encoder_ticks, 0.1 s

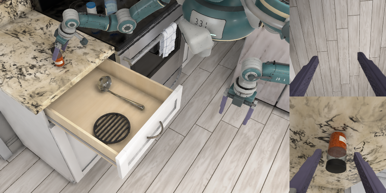R joints 32 37 23 66 -2 -88 37, 339 -590 251, 13 -48 -87, 97 26 0, 66. L joints 61 64 -80 137 70 -88 72, 225 200 236, 0 0 -100, 0 100 0, 80. Torso joints 682. Camera 883 273 999, -54 -39 -75, -57 82 -1
2407,2472,2314,2804,2024,1052,2471,66,2747,2776,1137,3608,2844,1045,2872,80,682

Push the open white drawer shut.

2348,2419,2326,2991,2014,934,2505,66,2747,2777,1137,3609,2844,1045,2872,80,682
